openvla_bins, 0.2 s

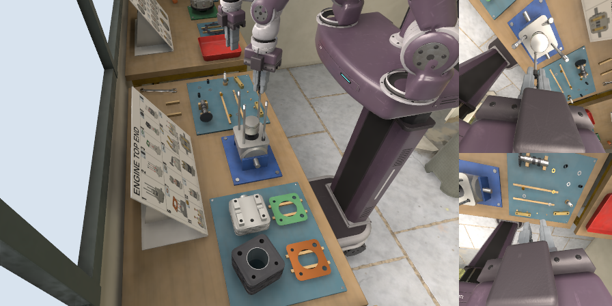R 9 -384 1014, 3 66 75, -53 -62 57, 20. L 93 -199 865, 0 70 72, -87 -36 35, 11. Base. Camera 787, -2 -66 -75

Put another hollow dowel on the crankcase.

128 128 128 128 128 128 54 128 130 131 110 121 135 23 128 128 128
